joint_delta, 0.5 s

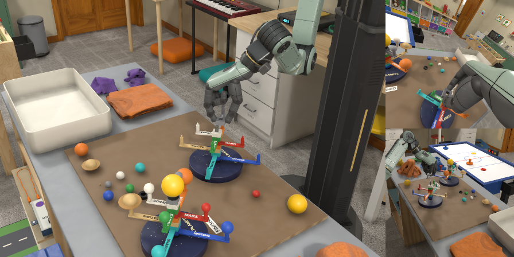R joints -52 10 115 -35 -105 62, 463 323 973, 5 11 -99, 92 -38 0, 9, tips 19 36 148, 21 75 150, 8 54 76, -13 52 68. Torso joints 710. Base. Camera 691 1274 1543, -13 -84 -53, -99 16 0

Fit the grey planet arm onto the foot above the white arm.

R533468536502498481491t502521493i503479493m500500500r500500500
